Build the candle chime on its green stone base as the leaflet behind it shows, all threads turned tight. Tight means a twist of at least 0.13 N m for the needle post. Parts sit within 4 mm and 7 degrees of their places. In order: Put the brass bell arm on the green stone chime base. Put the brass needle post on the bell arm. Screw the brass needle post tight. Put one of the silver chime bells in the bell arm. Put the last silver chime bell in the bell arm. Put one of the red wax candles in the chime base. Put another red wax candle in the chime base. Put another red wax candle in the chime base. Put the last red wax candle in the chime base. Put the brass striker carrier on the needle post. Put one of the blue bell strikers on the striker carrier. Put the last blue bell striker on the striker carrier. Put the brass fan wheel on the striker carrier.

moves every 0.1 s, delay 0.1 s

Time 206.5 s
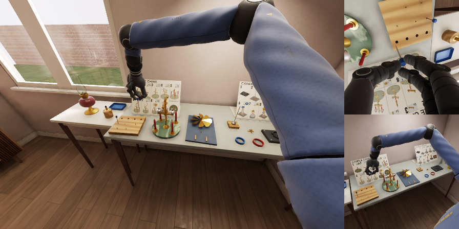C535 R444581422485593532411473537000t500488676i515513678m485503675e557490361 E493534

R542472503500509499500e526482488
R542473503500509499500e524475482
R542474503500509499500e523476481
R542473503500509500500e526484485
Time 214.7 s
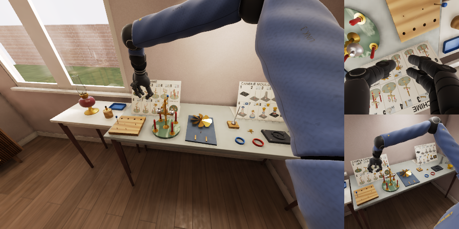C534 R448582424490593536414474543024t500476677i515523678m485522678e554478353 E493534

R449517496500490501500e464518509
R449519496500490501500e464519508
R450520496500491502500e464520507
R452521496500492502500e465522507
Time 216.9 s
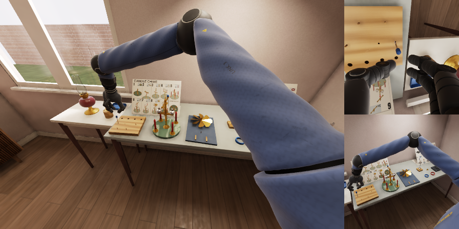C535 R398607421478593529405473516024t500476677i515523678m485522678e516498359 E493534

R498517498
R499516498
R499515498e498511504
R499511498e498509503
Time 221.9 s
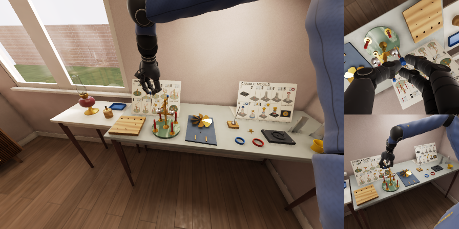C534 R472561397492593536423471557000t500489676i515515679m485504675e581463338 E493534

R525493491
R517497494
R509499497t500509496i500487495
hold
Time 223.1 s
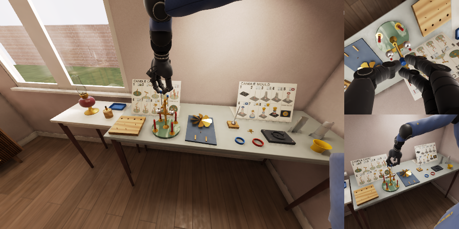C534 R485559393494593537426471560000t500489676i515515679m485504675e591459331 E493534

R499504497
R499504499
R499505499
R499505499
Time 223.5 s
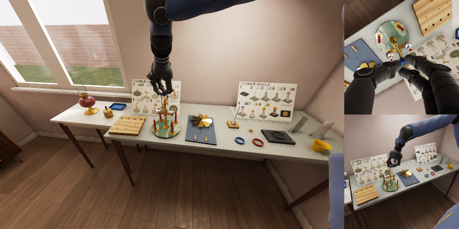C534 R485562393494592538426470560000t500489676i515515679m485504675e591460332 E493534

R499504499
R499504498
R499504498
R499504499e500501501
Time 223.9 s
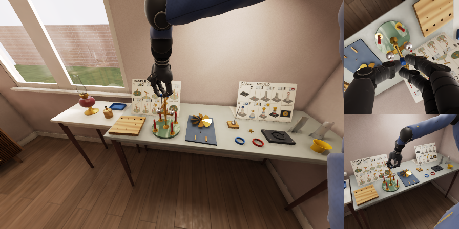C534 R485564392494592538426470560000t500489676i515515679m485504675e591461333 E493534

R499504499e500501501
R499504498
R499504499
R499504499
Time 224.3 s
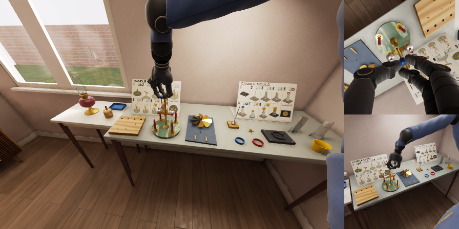C534 R485567392494592538426470560000t500489676i515515679m485504675e591461334 E493534

R499504499
R500504499
R500504498
R499505498
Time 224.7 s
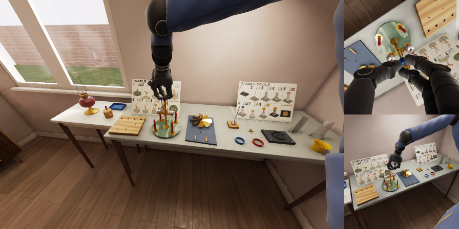C534 R485569393494592538426470560000t500489676i515515679m485504675e591463335 E493534

R499505499
R499504499
R499504499
R499504498
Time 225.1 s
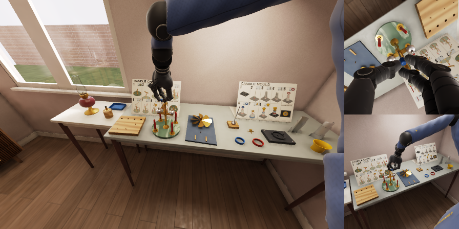C534 R485571393494592538426470560000t500489676i515515679m485504675e591464336 E493534

R499504498t500508497i500486495
R499504499
R499504499
R499504498
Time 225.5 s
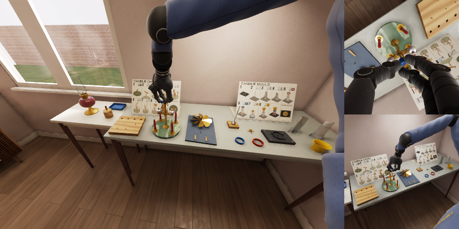C534 R485574393494592538426470560000t500489677i515515679m485504675e590465337 E493534

R499504498
R499505499
R499505499
R499504499e500502502
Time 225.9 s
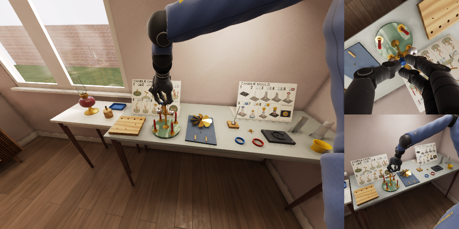C534 R485576392494592538426470560000t500489677i515515679m485504675e590466338 E493534

R499504499
R499504498
R499504498
R499503499
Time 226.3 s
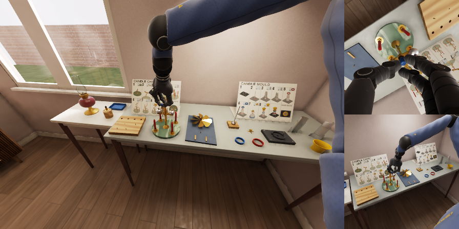C534 R485579392494592538426470560000t500489677i515514679m485504675e590467339 E493534

R499502499
hold
hold
hold
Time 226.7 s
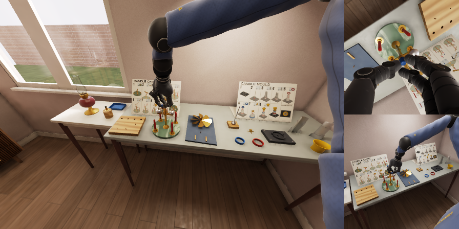C534 R485580392494592538426470560000t500489677i515514679m485504675e590468340 E493534

hold
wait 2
R498498498
hold
hold
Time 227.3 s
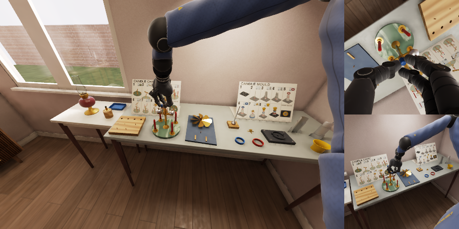C534 R485580392494592538426470560000t500489677i515515679m485504675e590467340 E493534

hold
Rt500504499i500494498
Rt500499500i500501500m500501500
Rt500498500i500502500m500502500
Rt500497499i500503499m500504500
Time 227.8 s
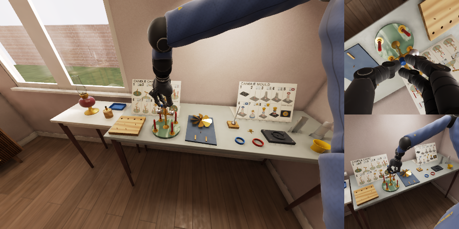C534 R485580392494592538426470560000t500488677i515515679m485504675e589467340 E493534

Rt500496499i500503499m500505500
Rt500491500i500507500m500512502
Rt500491500i500506500m500514502
Ri500504500m500512502
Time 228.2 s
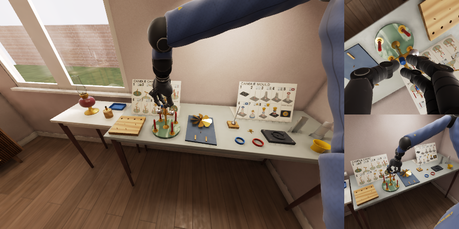C534 R485580392494592538426470560009t500483676i515519678m485509675e589467340 E493534

Rt500497500m500507501
Rm500504501
R500494499i500499500
R500486499
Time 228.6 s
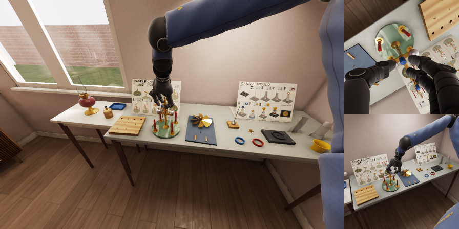C534 R485580392494592538426470560024t500476676i515523678m485521677e589467340 E493534

R507487503501500500500
R519494508e518502495
R531505514501500499500e527509497
R538515518502499499500e531516500
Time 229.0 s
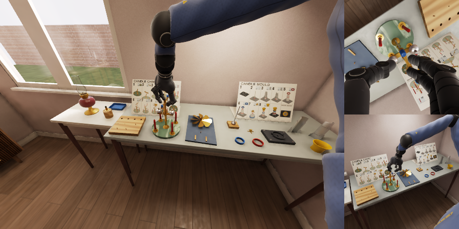C534 R489576394494592539426470560024t500476676i515522678m485522678e594467337 E493534

R540521519503499499500e533520501
R541523518503500499500e533521501
R541524518504500498500e533523501
R540525518504499498500e532523500
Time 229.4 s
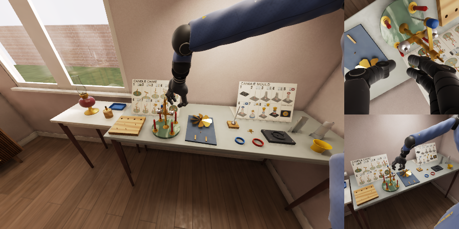C534 R506585403495591542425469558024t500476676i515522678m485522678e608474337 E493534

R540526518504499498500e532524499
R540526518504500499500e534530500
R540526518504500499500e540543503
R541527518503499498500e539543501
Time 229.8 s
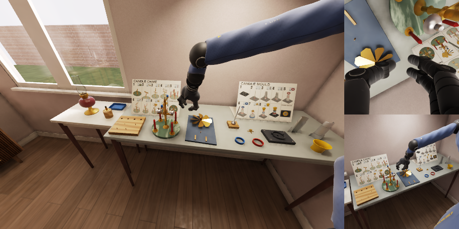C534 R524596411496588547424467556024t500476676i515522678m485522678e622484336 E493534

R540527518503499498500e533534496
R537524517504500499500e531532494
R534521514503500499500e532540495
R530519512502499499500e528537495
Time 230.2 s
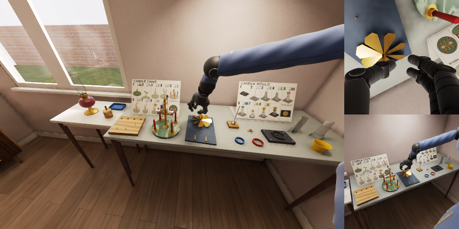C534 R542608420497586550422466553024t500476676i515522678m485522678e636500335 E493534

R524515510502500499500
R517508508
R509504504
hold
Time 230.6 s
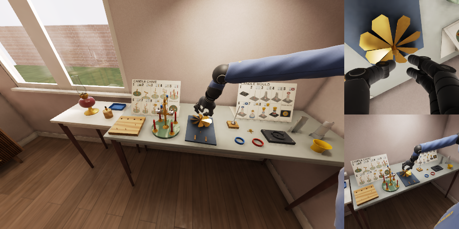C534 R553615425498585552422466553024t500476676i515522678m485522678e645511333 E493534

hold
hold
hold
R499505499
R499512499
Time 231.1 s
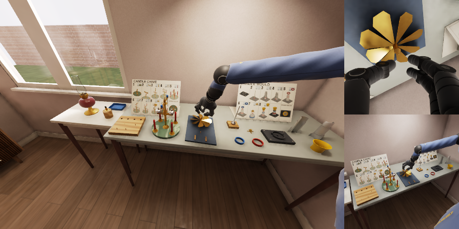C534 R554616425498585552422466552024t500476676i515522678m485522678e645511332 E493534

R499515500
R499515499500499500500
R499513499
R499510499e500506502
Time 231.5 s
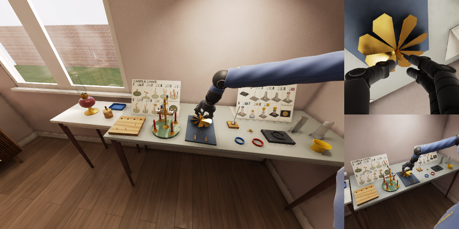C534 R554622426498585552422466552024t500476676i515522678m485522678e645515334 E493534

R499506498
hold
hold
hold
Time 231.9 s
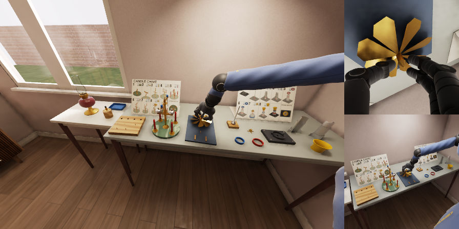C534 R554626426498585552422466552024t500476676i515522678m485522678e645516335 E493534

Rt500505500i500494500m500496500
hold
Rt500505500i500494500m500495500
Rt500505500i500494500m500495500
Rt500505500i500494499m500496500
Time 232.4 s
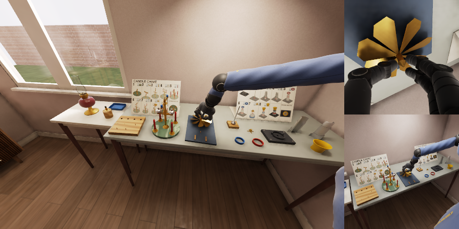C534 R554626426498585552422466552015t500481676i515517678m485519678e645516335 E493534

Rt500499500i500499499m500495500
Rt500499500m500495500
Rm500495500
Rm500495500
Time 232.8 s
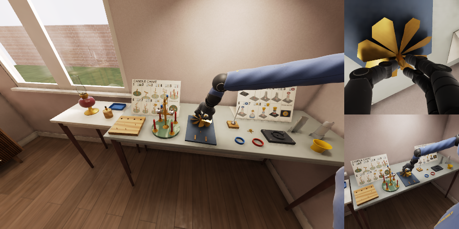C534 R554626426498585552422466552011t500481677i515516678m485513678e645516335 E493534

Rm500495500
Rt500504498i500498499m500499499
Rt500507497i500495498m500498498
Rt500506498i500496499
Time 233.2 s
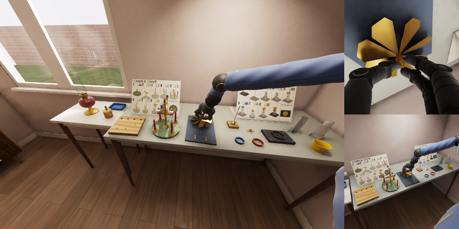C534 R554626426498585552422466552008t500481677i515516678m485508678e645516335 E493534

Ri500496499
Ri500495499
Ri500494498
hold
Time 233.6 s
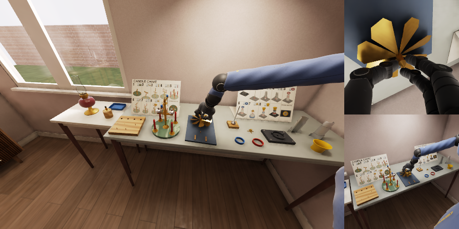C534 R553626425498585552422466552006t500484676i515516678m485507676e645516335 E493534

Rt500505498i500494498m500499500
hold
R499495499
R499491499i500493498m500499500
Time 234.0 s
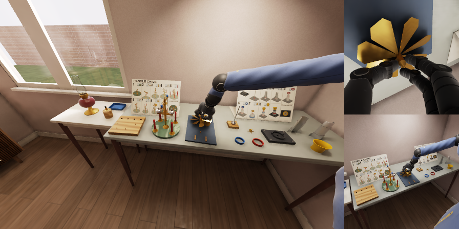C534 R554626425498585552422466552005t500484676i515516678m485506676e645516335 E493534

R499487499t500506498
R500483499
R499477499i500492497m500499499
R495471498t500507497i500491496m500498499e498487496
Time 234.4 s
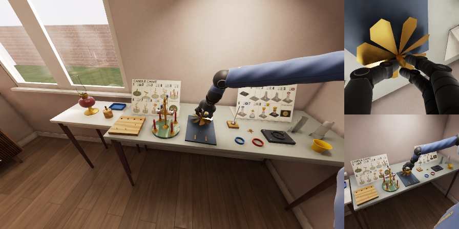C534 R554620425498585552422466552004t500484676i515516678m485506676e646514333 E493534

R490464497t500508497i500490496m500497499e494482497
R484457496t500509497i500489496m500497499e491479498
R477454494500499499500e487477500
R472454492500498499500e484475501
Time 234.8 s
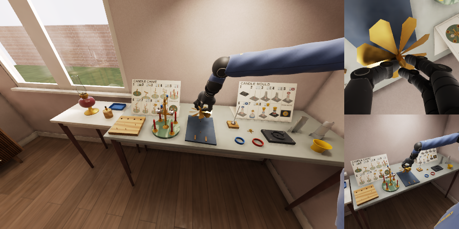C534 R549604424497585553421466551002t500485676i515516678m485503675e643506332 E493534

R468454491i500488496m500499500e481474502
R466456491500499500500e478474503
R463458491500499500500e476475504
R462460491500499500500e474476505
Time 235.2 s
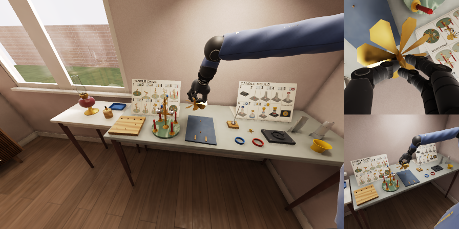C534 R535585421496585553420466549001t500485676i515516678m485502675e635494333 E493534

R461462490500498500500e473476504
R459463489e472477504
R457465488500499500500e468475503
R456467489500498500500e463465496
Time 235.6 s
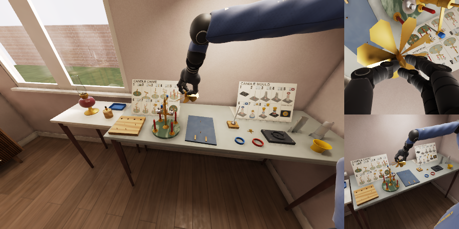C534 R518570417495585553419466548001t500485676i515516678m485502675e622482334 E493534

R454470488t500509497i500487495m500499500e462466494
R454475487500499500500e463476500
R457484489500499500500e467487505
R462494490e471493508
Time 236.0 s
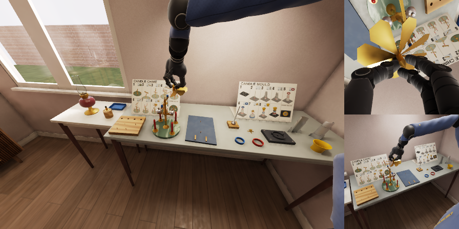C534 R499558412495585553418466546001t500486676i515516678m485501675e605468333 E493534

R471502492500499500500e478499509
R481507494e487502508
R490507496e495504506
Re500504504
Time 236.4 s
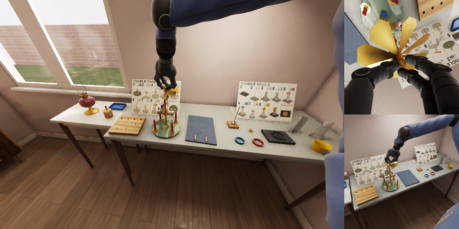C534 R488560410495585552418467546001t500485676i515516678m485501675e594465336 E493534

R498499498
hold
hold
hold
R499499499500500501500
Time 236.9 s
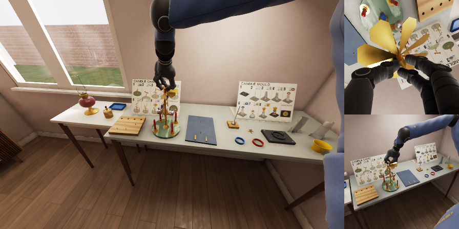C534 R488561410494585552418466546001t500485676i515516678m485501675e593466337 E493534

R499500499500502502500
R500501498500504503500
R500502498499505504500
R500502498499505505500
